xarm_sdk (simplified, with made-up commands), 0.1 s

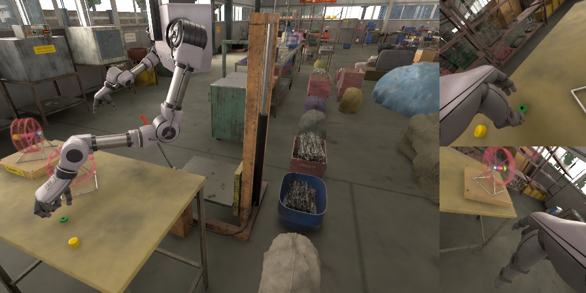R 378 -440 146, 0 0 -100, 100 0 0, 71, tips 15 -12 123, 26 104 124, 5 44 74, -11 40 67, -27 38 60. L 583 287 62, 1 -11 -99, -95 -30 2, 49, tips 15 -15 124, 23 -78 125, 5 -79 125, -11 -40 66, -27 -37 59. Base. Camera 343 1063 625, -39 -78 -49, -89 45 -1
right.set_servo_cartesian([377.7, -439.9, 146.1, 180.0, 0.0, 90.0])
right.set_gripper_position(631)
right.move_thumb(15.0, -12.3, 123.0)
right.move_index(25.8, 104.4, 124.5)
right.move_middle(5.0, 43.5, 74.4)
right.move_ring(-11.2, 39.6, 66.6)
right.move_little(-27.0, 37.6, 59.6)
left.set_servo_cartesian([582.9, 286.6, 62.0, 178.6, -6.2, -72.6])
left.set_gripper_position(430)
left.move_thumb(15.2, -15.1, 124.2)
left.move_index(23.3, -78.4, 125.3)
left.move_middle(5.0, -78.8, 125.1)
left.move_ring(-11.3, -40.4, 65.7)
left.move_little(-27.0, -37.3, 59.0)
base.move(0.0, 0.0, 0.0)

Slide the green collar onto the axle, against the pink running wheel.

right.set_servo_cartesian([377.7, -440.1, 146.2, 180.0, 0.0, 90.0])
right.move_thumb(15.0, -12.0, 123.1)
right.move_index(25.9, 104.4, 124.4)
right.move_middle(5.0, 43.5, 74.3)
right.move_ring(-11.1, 39.6, 66.5)
right.move_little(-27.0, 37.7, 60.0)
left.set_servo_cartesian([582.8, 287.3, 43.9, 180.0, -0.4, -72.7])
left.set_gripper_position(431)
left.move_thumb(15.2, -14.8, 124.2)
left.move_index(23.3, -78.5, 125.2)
left.move_ring(-11.6, -40.7, 65.4)
left.move_little(-27.2, -37.2, 59.1)
base.move(0.0, -0.1, 0.0)
